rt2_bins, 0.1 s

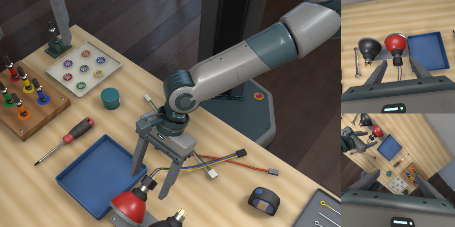R 568 -465 415, 0 0 -100, 0 -100 0, 128. L 719 -233 105, 36 -26 -89, -59 -81 0, 80. Camera 1091 -152 910, -58 -5 -81, -7 100 0

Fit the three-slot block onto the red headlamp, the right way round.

0 128 128 128 128 128 128 0 124 131 139 128 128 128 55
